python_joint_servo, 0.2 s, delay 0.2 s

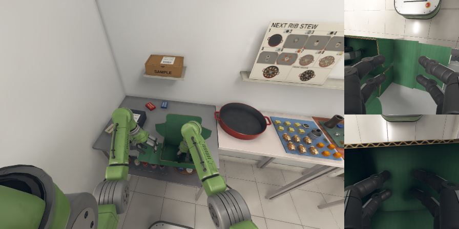R joints -25 -5 62 40 41 -120 -25, 490 -6 17, 1 0 -100, -2 100 0, 35, tips 18 -25 147, 18 26 146, -18 24 146, -18 -25 146. L joints 15 -16 68 57 90 -155 -26, 459 203 87, -5 -40 -92, -7 92 -39, 54, tips 18 35 147, 18 -35 147, -18 -35 147, -18 35 147. Torso joints 788. Base. Camera 107 15 756, 68 12 -72, 18 -98 0
right.servo_j([-0.437, -0.095, 1.086, 0.707, 0.709, -2.089, -0.443])
right.gripper.move(0.035)
right.move_thumb(0.018, -0.025, 0.147)
right.move_index(0.018, 0.026, 0.146)
right.move_middle(-0.018, 0.024, 0.146)
right.move_ring(-0.018, -0.025, 0.146)
left.servo_j([0.259, -0.286, 1.185, 0.988, 1.578, -2.709, -0.457])
left.gripper.move(0.054)
left.move_thumb(0.018, 0.035, 0.147)
left.move_index(0.018, -0.035, 0.147)
left.move_middle(-0.018, -0.035, 0.147)
left.move_ring(-0.018, 0.035, 0.147)
torso.move(0.788)
base.move(0.000, 0.000, 0.000)

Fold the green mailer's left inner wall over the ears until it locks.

right.servo_j([-0.433, -0.087, 1.041, 0.710, 0.693, -2.050, -0.465])
right.gripper.move(0.047)
right.move_thumb(0.019, -0.028, 0.147)
right.move_index(0.018, 0.034, 0.149)
right.move_middle(-0.018, 0.029, 0.147)
right.move_ring(-0.018, -0.025, 0.148)
left.servo_j([0.419, -0.411, 1.408, 0.674, 1.725, -2.847, -0.474])
